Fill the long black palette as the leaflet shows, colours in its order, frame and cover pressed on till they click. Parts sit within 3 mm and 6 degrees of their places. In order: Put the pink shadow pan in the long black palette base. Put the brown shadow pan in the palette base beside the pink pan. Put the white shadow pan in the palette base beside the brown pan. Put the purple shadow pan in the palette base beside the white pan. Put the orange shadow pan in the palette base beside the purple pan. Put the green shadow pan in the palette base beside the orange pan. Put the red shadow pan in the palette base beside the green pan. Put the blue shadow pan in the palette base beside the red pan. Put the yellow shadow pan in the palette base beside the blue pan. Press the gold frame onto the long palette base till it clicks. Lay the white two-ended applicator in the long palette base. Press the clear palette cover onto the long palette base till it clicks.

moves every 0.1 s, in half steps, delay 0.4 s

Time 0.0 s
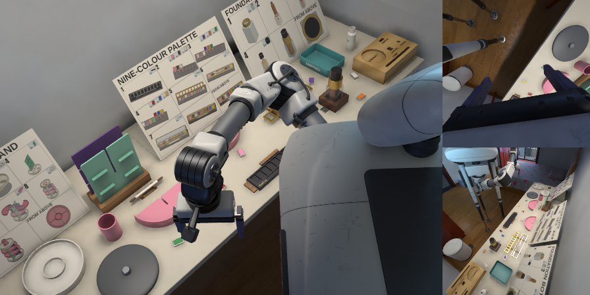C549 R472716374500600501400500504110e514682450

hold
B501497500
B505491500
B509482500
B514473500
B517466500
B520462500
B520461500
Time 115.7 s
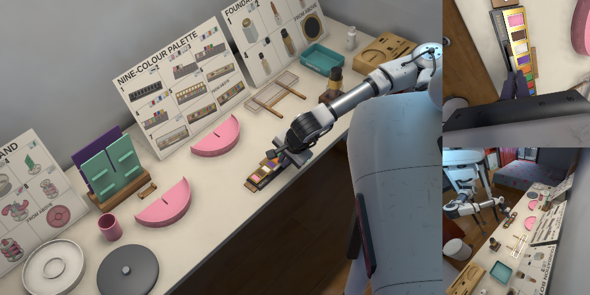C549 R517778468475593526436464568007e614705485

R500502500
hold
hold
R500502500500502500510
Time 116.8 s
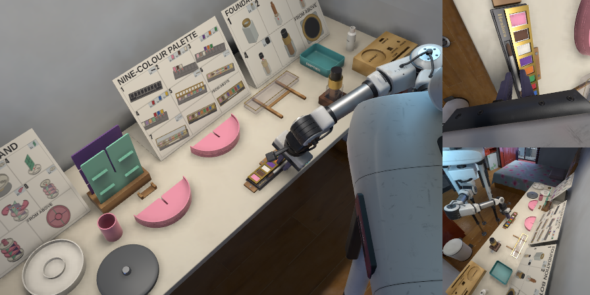C549 R517779468475593526436464568014e613706485

R500490500500500500540
R500476503499500498540
R499458518498500497540
R495452539495500497540
R489466570492500493540
R486484595490500490500e498504501
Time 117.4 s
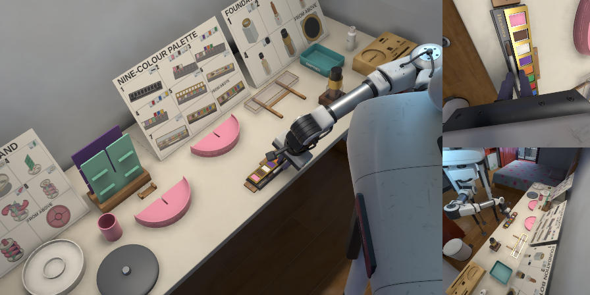C549 R517777468476593526436464568015e614705485

R486494608489500489500
R487496610489500489500
R484496609490500490500
R486498608490500490500
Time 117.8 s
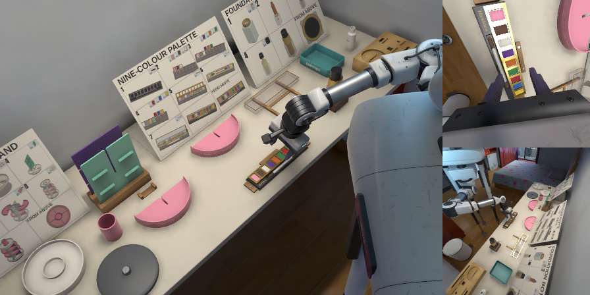C549 R516771481480596521435471570064e615702484

R486500608490500490500
R486502608489500489500
R486502608489500489500
R486502608491500489500
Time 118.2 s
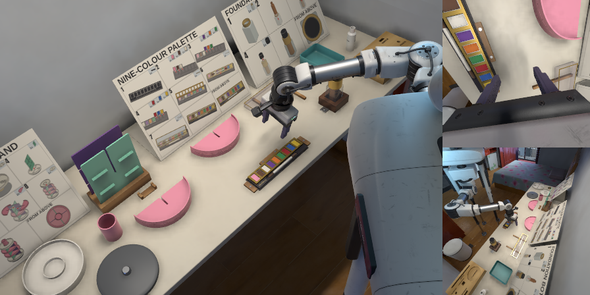C549 R513770503487598513433482572070e609704485

R486500608491500489500
R487502600493500491500
R489510577495500494500
R492516552499500496500
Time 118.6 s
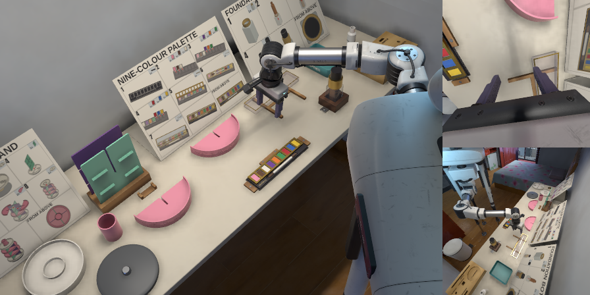C549 R510770525495600504432493573070e595707487

R495514527
R499510511
hold
hold
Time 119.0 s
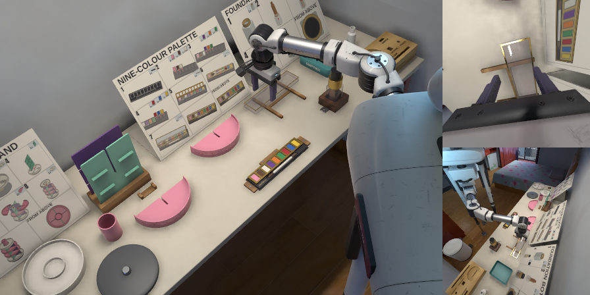C549 R507771541500600499431500573070e579711486

hold
hold
hold
R508502507
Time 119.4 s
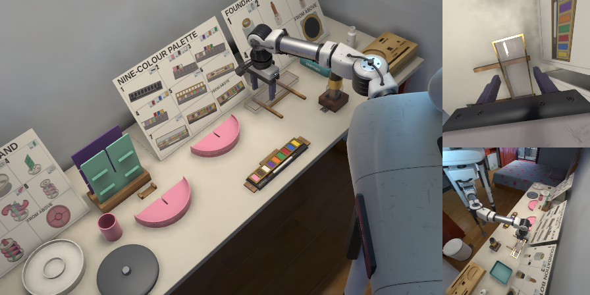C549 R507773542500600500431500573070e577712486

R518504516
R532508528
R537510534
R531516529
R518520516
R508520507
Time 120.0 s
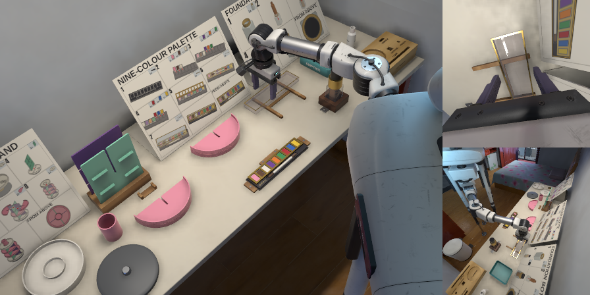C549 R510773545500600500431500573070e578712486

R502514503
R500508500
hold
hold
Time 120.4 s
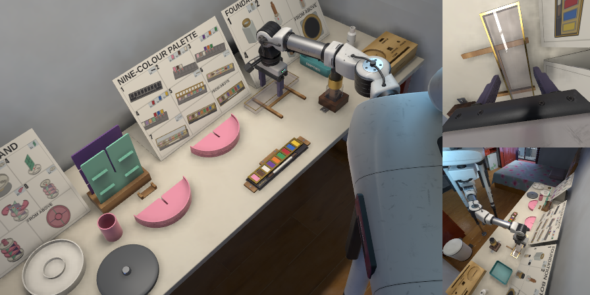C549 R515776549500600500431500573070e579714487

hold
R500500500500500500460
R500500500500500500460
R500500500500500500460
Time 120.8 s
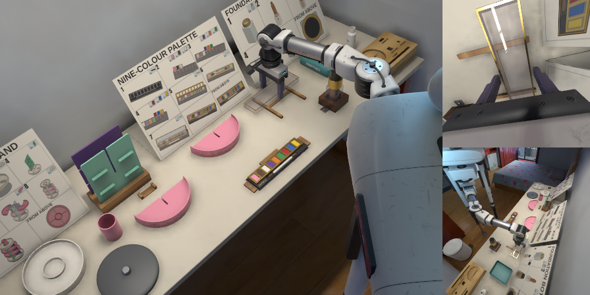C549 R515778549500600500431500573070e579715487

hold
R500500500500500500460
R500500500500500500490
R500494500500500500490
R500486500500500500490
R499474486
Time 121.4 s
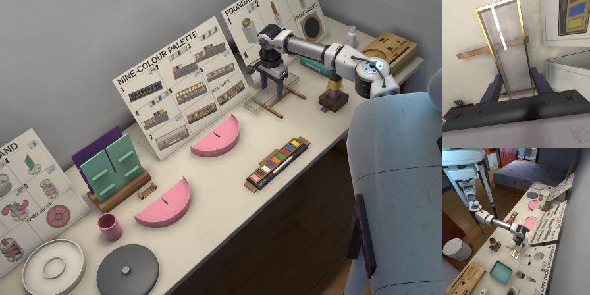C549 R515778549500600500431500573059e579715487

R498468458499500498500
R497470428
R497476406
R499484392496500498500
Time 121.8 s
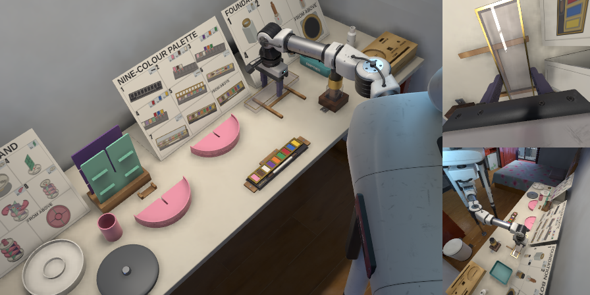C549 R515776549500600500431500573059e579714487

R498488387
R498492387496500498500
R498496387498500497500
R498498387498500497500
